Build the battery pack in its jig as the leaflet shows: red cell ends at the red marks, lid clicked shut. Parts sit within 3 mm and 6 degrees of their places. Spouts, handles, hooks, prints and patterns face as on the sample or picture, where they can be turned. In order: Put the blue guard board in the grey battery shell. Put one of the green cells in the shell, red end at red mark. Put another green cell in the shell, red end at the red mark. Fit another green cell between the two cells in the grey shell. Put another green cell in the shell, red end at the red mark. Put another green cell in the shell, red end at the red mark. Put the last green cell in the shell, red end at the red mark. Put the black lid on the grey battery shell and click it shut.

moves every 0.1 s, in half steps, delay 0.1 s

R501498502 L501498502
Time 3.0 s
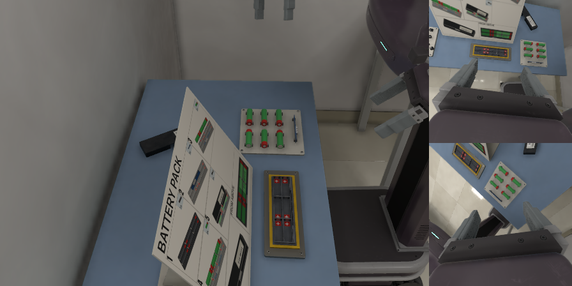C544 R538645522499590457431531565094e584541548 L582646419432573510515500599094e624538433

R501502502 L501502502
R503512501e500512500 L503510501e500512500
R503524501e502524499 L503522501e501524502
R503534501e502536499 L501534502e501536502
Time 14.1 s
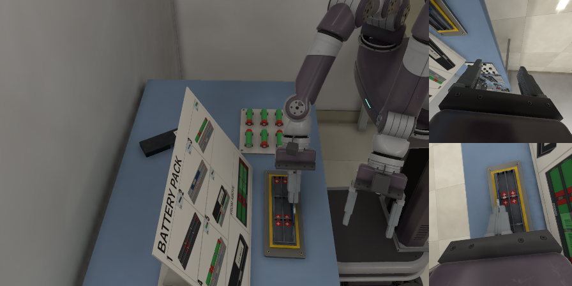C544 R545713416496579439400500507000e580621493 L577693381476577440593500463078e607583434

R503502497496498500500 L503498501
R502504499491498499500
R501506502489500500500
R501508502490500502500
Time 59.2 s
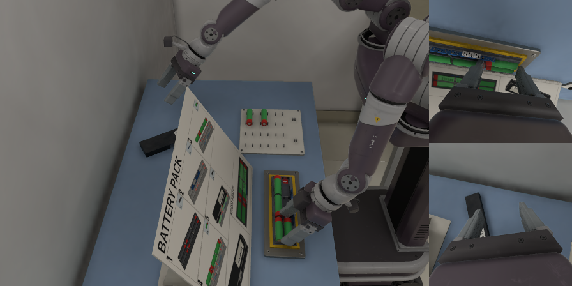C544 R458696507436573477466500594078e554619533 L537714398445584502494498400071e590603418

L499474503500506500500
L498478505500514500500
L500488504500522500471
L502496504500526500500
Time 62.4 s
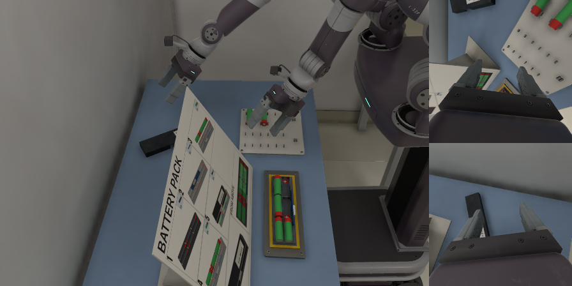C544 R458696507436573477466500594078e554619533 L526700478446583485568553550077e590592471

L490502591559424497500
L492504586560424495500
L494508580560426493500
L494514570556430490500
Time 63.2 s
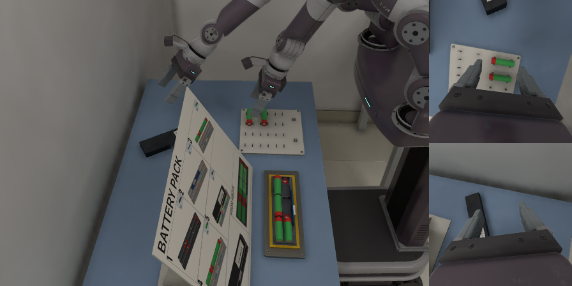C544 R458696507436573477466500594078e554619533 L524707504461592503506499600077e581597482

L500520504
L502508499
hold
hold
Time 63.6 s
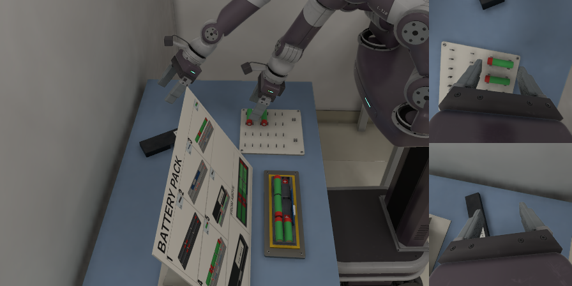C544 R458696507436573477466500594078e554619533 L524710505460592503506499600077e581600483

hold
hold
L501500497
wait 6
L504514500499500498500
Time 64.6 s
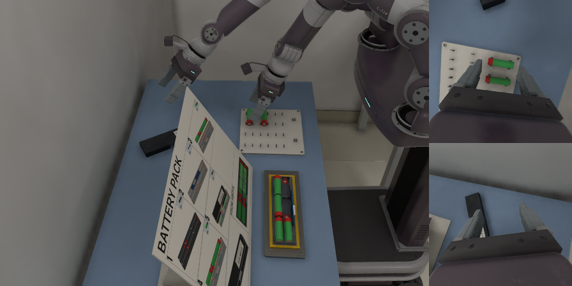C544 R458696507436573477466500594078e554619533 L524710504460592503506499600077e580600482

L507526501
L505530502
L504526500498502501500
L504518500
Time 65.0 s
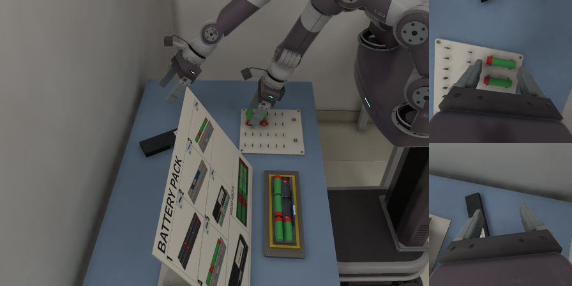C544 R458696507436573477466500594078e554619533 L524717505461592503507500600077e579605484

L503508501500500500478
hold
L500500500
L502500499
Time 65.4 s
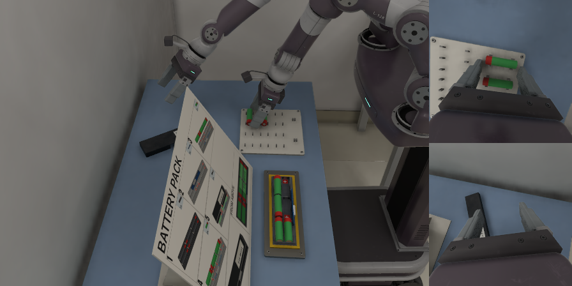C544 R458696507436573477466500594078e554619533 L524718505461592502507500600077e578606484

L502500499
L502498499
L502494499
L502480499
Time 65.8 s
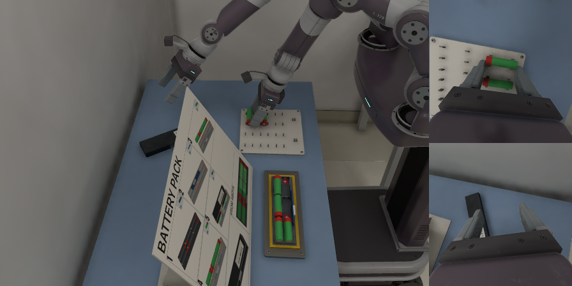C544 R458696507436573477466500594078e554619533 L524717505461592502507500600064e578606484

L503464497498502501500
L507452480493514503500
L509446464484530504500
L511460452470554506500
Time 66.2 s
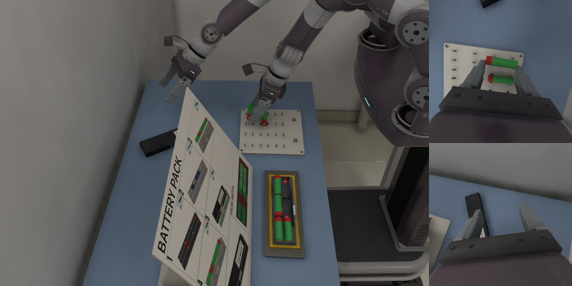C544 R458696507436573477466500594078e554619533 L525707500459591501522509597064e582598481

L510476446458574509500
L511486442452584509500
L513490436448584506500
L515492431450584503500
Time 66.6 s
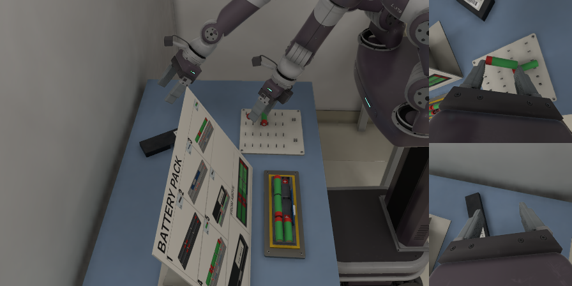C544 R458696507436573477466500594078e554619533 L527705489454589496566537565064e586594475

L516494429451584503500
L517496426451584503500
L517496426451584501500
L519496425451584501500
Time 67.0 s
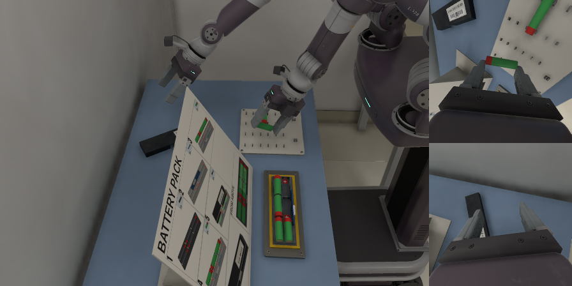C544 R458696507436573477466500594078e554619533 L531704473449586495586551497064e591593466

L517496421452584500500
L520496416452584500500e518500449
L521496414453586502500e507494448
Re498502501 L520496412454586504500e499492444
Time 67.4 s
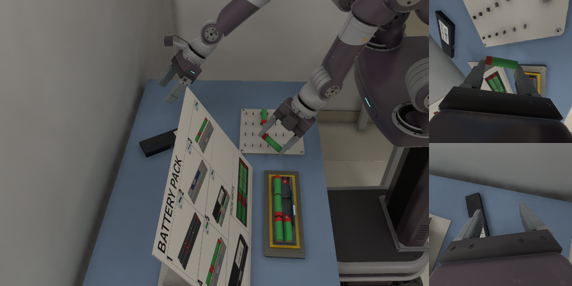C544 R458696507436573477466500594078e554619533 L534703455446584498562538431064e596592456

L520498412456586503500
L520504418458586502500
L518508428460580503500
L513518447473554503500
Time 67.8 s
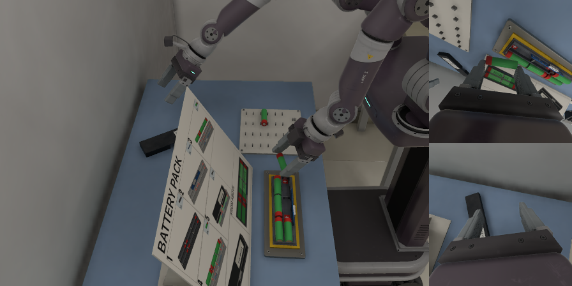C544 R458696507436573477466500594078e554619533 L539705436446584507501509400064e594591443

L509526464487528501500
L505526481
L502518495498502501500
L500508500
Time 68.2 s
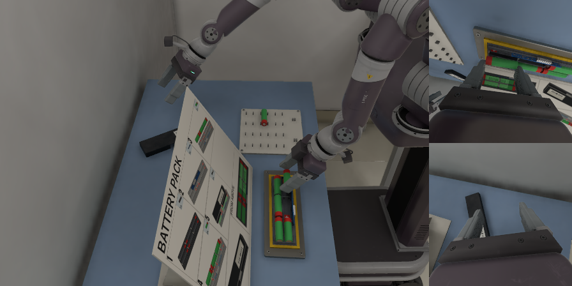C544 R458696507436573477466500594078e554619533 L540710432446584509493506400064e591596437

hold
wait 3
L502496504
hold
hold
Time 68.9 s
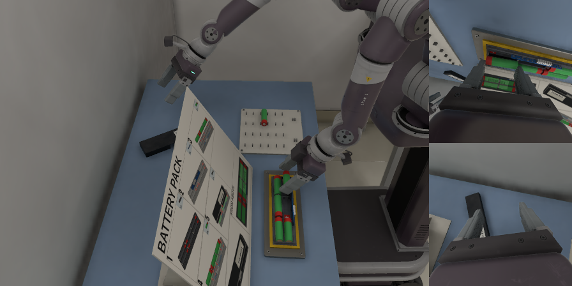C544 R458696507436573477466500594078e554619533 L539710433446584508493505400064e591596437

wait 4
L503500501
L503504501498498501500
L502506499
L503504501
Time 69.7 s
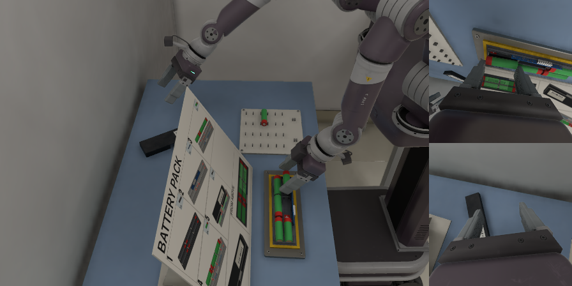C544 R458696507436573477466500594078e554619533 L540711433446584507494505400064e591597438

L502504499
L500502496
L500502496498500501500
L502504499494500502500
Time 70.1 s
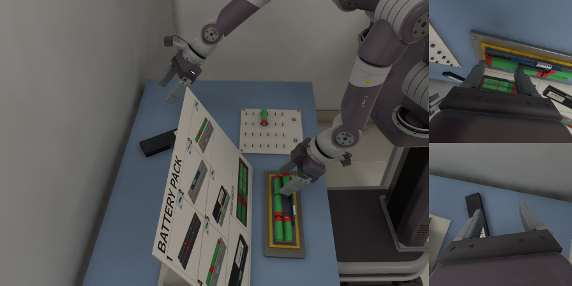C544 R458696507436573477466500594078e554619533 L539712432446584507494505400064e590598437

L502506499492500501500
L502508499
L502510499
L502514499497500499500
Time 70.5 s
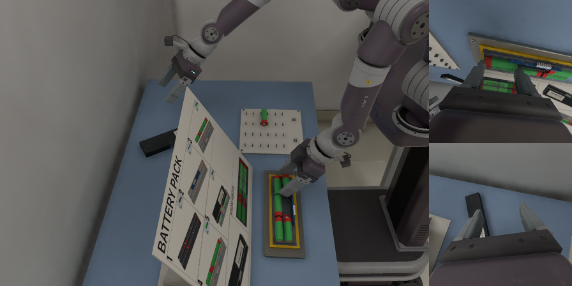C544 R458696507436573477466500594078e554619533 L539713432445583504493501400064e590599438

L503516501
L503516501497500499500
L503516501
hold
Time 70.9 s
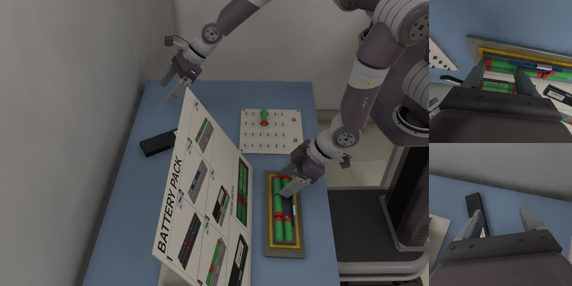C544 R458696507436573477466500594078e554620533 L539714432444583503494499400064e590600439

hold
L503508501501500497510
L503502501501500497507
L501498502
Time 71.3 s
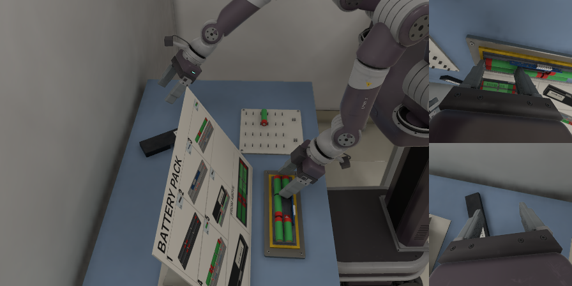C544 R458696507436573477466500594078e554620533 L539715432445584503494500400071e590600439

L501492502
L503480503
L503466507500500500506
L497458536501498502500
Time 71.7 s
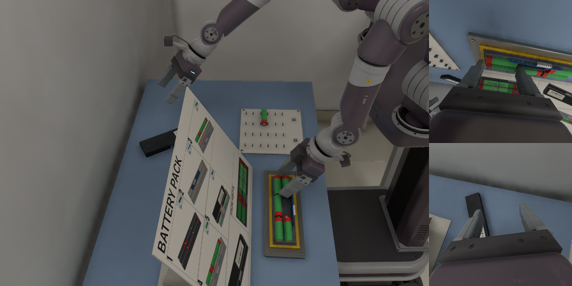C544 R458696507436573477466500594078e554619533 L539711433445584503494500400076e592597440

L492460570502498506500
Re498504501 L491474594502500506500e506484556
L491488603502504504500e490490554
L488494609500506504500e489500557
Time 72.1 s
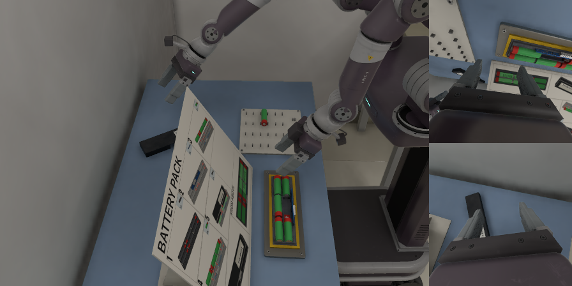C544 R458696507436573477466500594078e554619533 L537705451443582504494500400077e594593451

L487496609500508506500
L488496609500508506500
L489496610501506508500
L488496609501504508500
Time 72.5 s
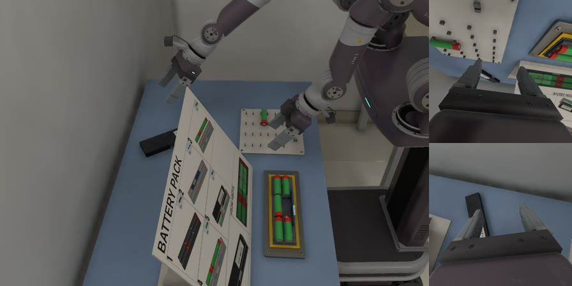C544 R458696507436573477466500594078e554619533 L534705474439579506490500401077e593594464

L487498609501502508500
L487500605501498508500
L487502600503496507500
L490506582502494506500
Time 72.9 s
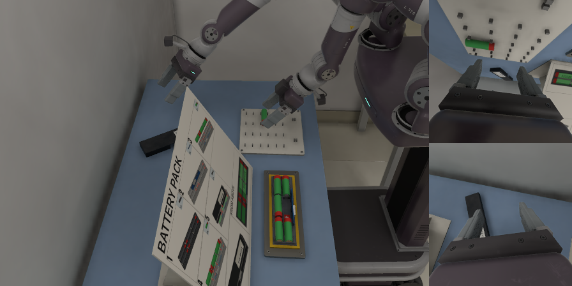C544 R458696507436573477466500594078e554619533 L531705496435576505492500400077e591597479

L494512559502494504500
L498516531
L499516509
L500508500
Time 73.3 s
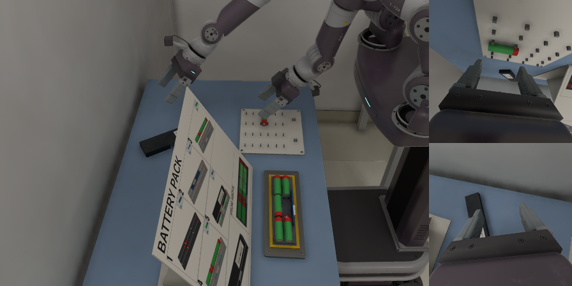C544 R458696507436573477466500594078e554619533 L530709504434575504494500400077e589601486

hold
hold
L502500499
hold
L502498499
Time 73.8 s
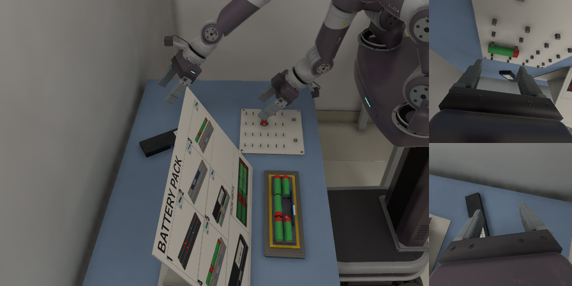C544 R458696507436573477466500594078e554619533 L530709504434575504494500400077e589601486

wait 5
L502500499
hold
hold
L502498499
hold
hold
L504508498501500502500
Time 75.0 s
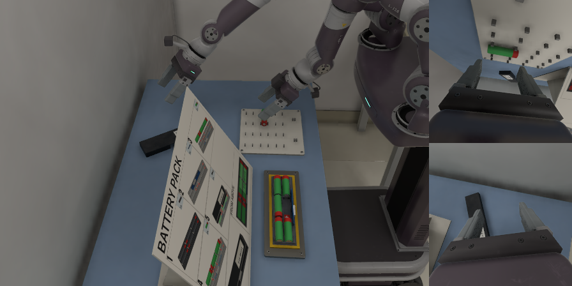C544 R458696507436573477466500594078e554619533 L530709504434575504494500400077e589601486

L504516500502500504500
L503520501
L502518499
L504512498
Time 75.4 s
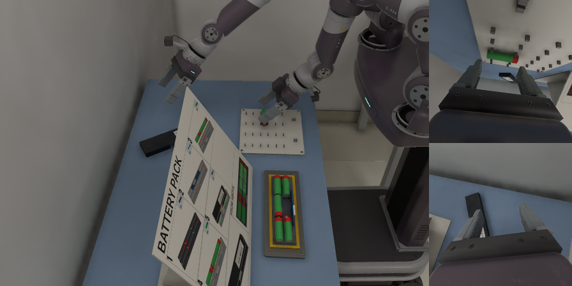C544 R458696507436573477466500594078e554619533 L530713504433574504494501400077e587605487

L502506499500500500478
hold
L502502499
hold
hold
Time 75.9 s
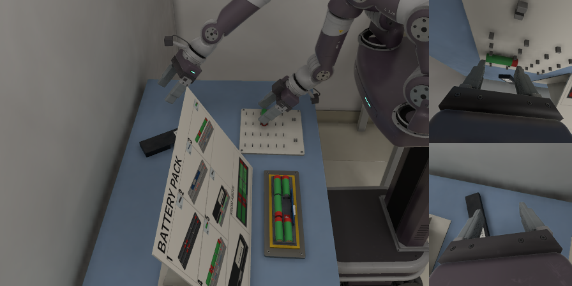C544 R458696507436573477466500594078e554619533 L530714504433574504494501400064e587606488

hold
L502498499
L502486499
L502468495
L504450472498504501500
L508446445496508502500
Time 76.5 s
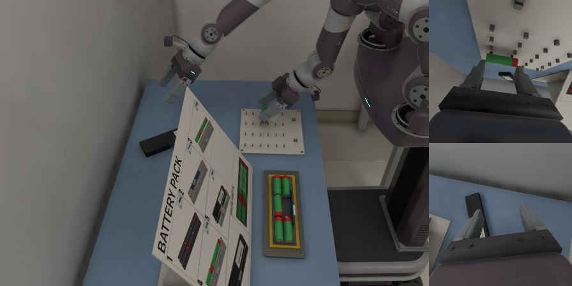C544 R458696507436573477466500594078e554619533 L530708502433574505493500400064e589600484

L508462421494510502500
L510480403492510501500
L511492396493506499500
L512496393494500496500
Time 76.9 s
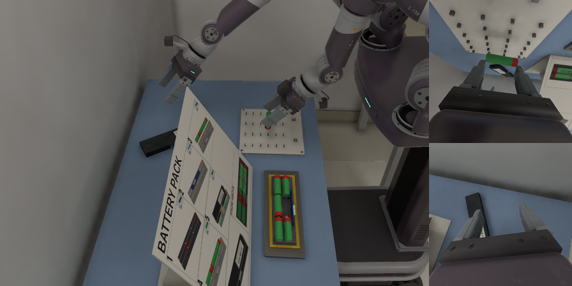C544 R458696507436573477466500594078e554619533 L532703483433574507486496401064e593595469

L512498391
L512498393497496497500
Re500502500 L512498393497492499500e492492445
L510498394499490498500
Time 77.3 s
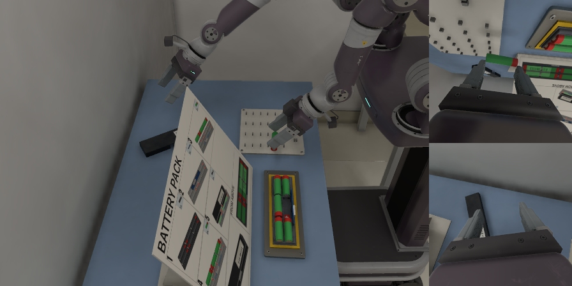C544 R458696507436573477466500594078e554619533 L535702460434575504488495401064e594593456

L509498395500492500500
L510498394499492503500
L510498394499492503500
L509498395499492503500
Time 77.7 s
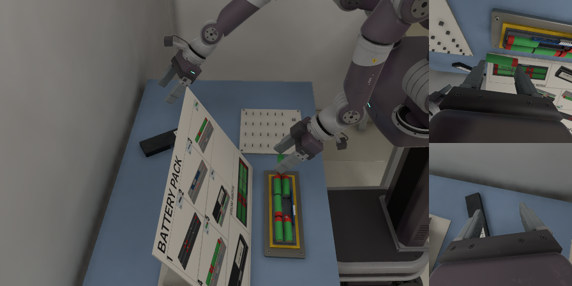C544 R458696507436573477466500594078e555619533 L537702437434575501493495400064e594592443

L507502397499496503500
L507510406499500503500
L508522430
L506528456
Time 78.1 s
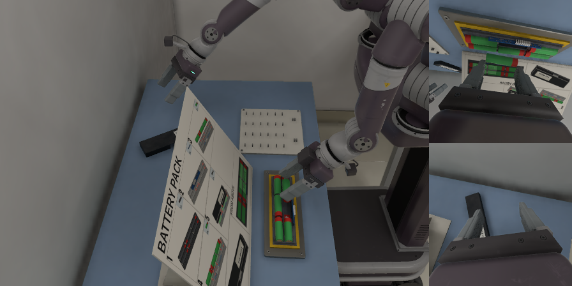C544 R458696507436573477466500594078e555619533 L538705418433574500494495400064e593595430

L503526481500500500500
L502518495
hold
hold
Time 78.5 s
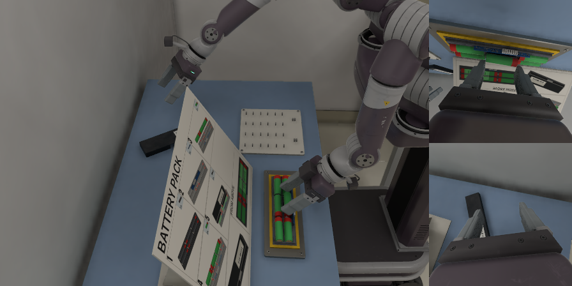C544 R458696507436573477466500594078e554619533 L538709415433574500494495400064e591599426

L502498504
hold
hold
hold
hold
